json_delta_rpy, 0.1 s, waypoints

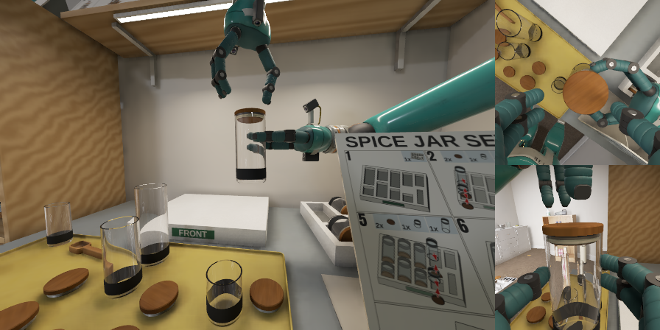R 517 -80 264, 0 100 0, 100 0 0, 51, tips 0 -37 145, 12 31 146, -12 30 146. L 507 -59 350, 1 3 -100, 32 -95 -2, 72, tips 0 45 146, 12 -44 147, -12 -44 147. Base. Camera 188 -14 237, 99 -14 -8, -14 -99 0

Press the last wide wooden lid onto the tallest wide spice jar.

{"right": {"position": {"x": 1.0, "y": -41.4, "z": -9.6}, "rotation": {"roll": -9.4, "pitch": -7.2, "yaw": 8.3}, "grip": 0.29, "thumb": {"thumb_x": 0.0, "thumb_y": 40.0, "thumb_z": -15.0}, "index": {"index_x": 0.0, "index_y": -33.8, "index_z": -12.8}, "middle": {"middle_x": 0.0, "middle_y": -33.9, "middle_z": -12.8}}, "left": {"position": {"x": -52.6, "y": 64.6, "z": -34.1}, "rotation": {"roll": -0.1, "pitch": 0.1, "yaw": -28.3}, "thumb": {"thumb_x": 0.0, "thumb_y": -0.1, "thumb_z": 0.1}, "middle": {"middle_x": 0.0, "middle_y": -0.2, "middle_z": 0.0}}}
